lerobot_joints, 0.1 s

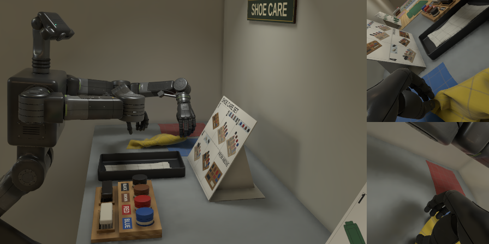R joints 90 -12 -91 89 54 -64 54, 374 265 68, 2 3 -100, 59 81 4, 46, tips 15 16 125, 21 78 126, 4 77 126, -13 78 122, -28 79 110. L joints 81 33 -67 61 107 -81 -67, 584 177 64, 0 -2 -100, 0 100 -2, 1, tips 15 -40 124, 21 -55 125, 4 -57 126, -12 -51 122, -28 -53 109. Torso joints 236. Base. Camera 328 -1640 602, 14 96 -25, 99 -14 0
{"right_j1.pos": 90.2, "right_j2.pos": -11.6, "right_j3.pos": -91.3, "right_j4.pos": 88.5, "right_j5.pos": 54.2, "right_j6.pos": -63.6, "right_j7.pos": 53.7, "right_grip.pos": 48, "right_thumb_x.pos": 14.7, "right_thumb_y.pos": 16.0, "right_thumb_z.pos": 124.6, "right_index_x.pos": 21.4, "right_index_y.pos": 77.6, "right_index_z.pos": 125.8, "right_middle_x.pos": 3.9, "right_middle_y.pos": 77.3, "right_middle_z.pos": 125.5, "right_ring_x.pos": -12.6, "right_ring_y.pos": 77.7, "right_ring_z.pos": 121.9, "right_little_x.pos": -27.5, "right_little_y.pos": 79.3, "right_little_z.pos": 109.5, "left_j1.pos": 80.9, "left_j2.pos": 33.4, "left_j3.pos": -67.0, "left_j4.pos": 60.8, "left_j5.pos": 106.9, "left_j6.pos": -81.0, "left_j7.pos": -66.6, "left_grip.pos": 1, "left_thumb_x.pos": 15.0, "left_thumb_y.pos": -40.0, "left_thumb_z.pos": 124.5, "left_index_x.pos": 21.4, "left_index_y.pos": -55.3, "left_index_z.pos": 125.0, "left_middle_x.pos": 4.5, "left_middle_y.pos": -57.4, "left_middle_z.pos": 125.7, "left_ring_x.pos": -12.2, "left_ring_y.pos": -51.1, "left_ring_z.pos": 121.6, "left_little_x.pos": -27.7, "left_little_y.pos": -53.1, "left_little_z.pos": 108.9, "t1.pos": 235.8, "forward.pos": 0.0, "left.pos": 0.0, "turn_left.pos": 0.0}

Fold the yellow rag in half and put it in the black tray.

{"right_j1.pos": 89.4, "right_j2.pos": -10.3, "right_j3.pos": -91.8, "right_j4.pos": 88.1, "right_j5.pos": 53.9, "right_j6.pos": -62.6, "right_j7.pos": 52.8, "right_grip.pos": 48, "right_thumb_x.pos": 14.8, "right_thumb_y.pos": 15.9, "right_thumb_z.pos": 124.6, "right_index_x.pos": 21.4, "right_index_y.pos": 77.7, "right_index_z.pos": 125.8, "right_middle_x.pos": 3.9, "right_middle_y.pos": 77.3, "right_middle_z.pos": 125.5, "right_ring_x.pos": -12.6, "right_ring_y.pos": 77.1, "right_ring_z.pos": 121.8, "right_little_x.pos": -27.5, "right_little_y.pos": 79.5, "right_little_z.pos": 109.5, "left_j1.pos": 80.9, "left_j2.pos": 33.4, "left_j3.pos": -67.0, "left_j4.pos": 60.8, "left_j5.pos": 106.9, "left_j6.pos": -81.0, "left_j7.pos": -66.6, "left_grip.pos": 0, "left_thumb_x.pos": 14.8, "left_thumb_y.pos": -41.0, "left_thumb_z.pos": 123.9, "left_index_x.pos": 21.1, "left_index_y.pos": -53.6, "left_index_z.pos": 124.8, "left_middle_x.pos": 4.5, "left_middle_y.pos": -57.2, "left_middle_z.pos": 125.7, "left_ring_x.pos": -12.2, "left_ring_y.pos": -51.0, "left_ring_z.pos": 121.6, "left_little_x.pos": -27.6, "left_little_y.pos": -53.1, "left_little_z.pos": 108.9, "t1.pos": 235.8, "forward.pos": 0.2, "left.pos": 0.0, "turn_left.pos": 0.0}
